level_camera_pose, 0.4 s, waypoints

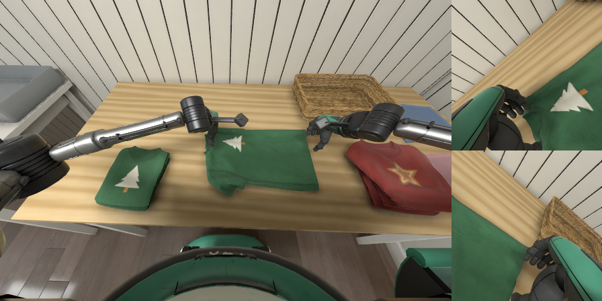R 312 417 338, 0 100 2, 5 -2 100, 55, tips 15 11 124, 21 82 125, 4 82 125, -13 82 122, -27 85 109. L -46 414 354, -1 100 2, -6 2 -100, 55, tips 15 -12 124, 22 -82 125, 4 -82 125, -13 -82 121, -27 -85 109. Base. Head 0 49. Camera 499, 0 82 57, 100 0 0
R578604334500600502505498600055t500500500i500500500m500500500r500500500l500500500 L489604338499600502494502400055t500500500i500500500m500500500r500500500l500500500 B500500500 E500500

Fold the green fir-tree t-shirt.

R578603318500600502505498600062t500497500i500503500m500504500r500503500l500503500 L487603323499600501494501400062t500503500i500497500m500496500r500497500l500497500
